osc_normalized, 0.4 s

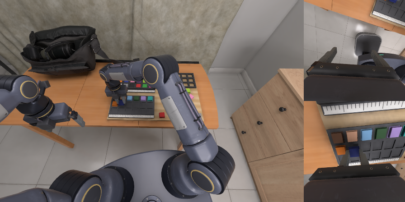R 501 99 58, -9 -5 -99, -19 -98 7, 29. L 288 278 252, 0 0 -100, 0 -100 0, 110. Base. Camera 42 -10 716, 54 -10 -83, -17 -99 0

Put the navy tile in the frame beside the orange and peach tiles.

[0.020, 0.008, -0.095, 0.007, -0.026, 0.000, 1.00, 0.000, 0.000, 0.000, 0.000, 0.000, 0.000, -1.00, 0.000, 0.000, 0.000]
